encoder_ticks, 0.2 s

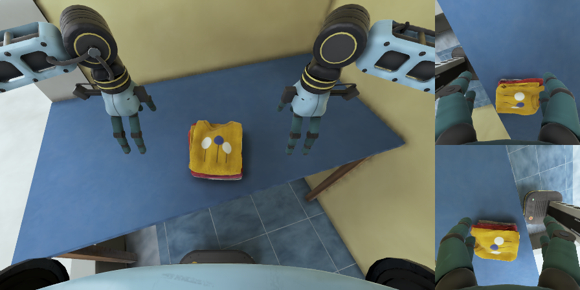R joints 101 55 -92 117 97 -93 -117, 422 -186 251, 3 0 -100, -100 0 -3, 112, tips 18 -66 131, 19 66 131, -19 66 131, -19 -66 131. L joints 103 56 -94 117 -83 91 61, 426 194 250, 4 0 -100, 100 -1 4, 112, tips 18 65 131, 19 -65 131, -19 -65 131, -19 65 131. Torso joints 727. Base. Head 0 56. Camera 125 0 615, 56 0 -83, 0 -100 0
3200,2668,1001,3382,3155,993,716,112,18,-66,131,19,66,131,-19,66,131,-19,-66,131,3219,2683,977,3381,1107,3087,2738,112,18,65,131,19,-65,131,-19,-65,131,-19,65,131,727,0,0,2048,2048,2686

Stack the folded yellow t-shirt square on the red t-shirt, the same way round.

done
